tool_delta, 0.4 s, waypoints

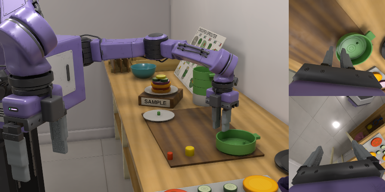R -185 294 574, 0 100 0, 40 0 92, 94. L 236 474 1124, 0 100 0, 67 0 -74, 26. Base. Camera 543, -1 31 95, 100 3 0

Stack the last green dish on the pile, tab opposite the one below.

R500500500 L500501526500500501500 B500500500
